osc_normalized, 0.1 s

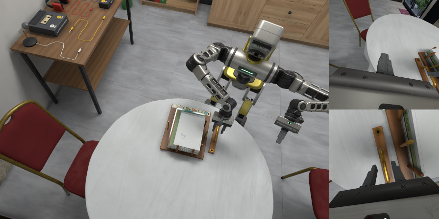R 481 1 75, 26 5 -97, 20 -98 0, 40. L 449 298 199, 85 0 -53, -1 -100 0, 0. Base. Camera 1167 -30 1269, -47 -22 -86, -49 87 4

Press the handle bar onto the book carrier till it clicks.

[-0.002, 0.000, -0.075, 0.000, 0.000, 0.000, 0.27, 0.000, 0.000, 0.000, 0.000, 0.000, 0.000, 1.00, 0.000, 0.000, 0.000]
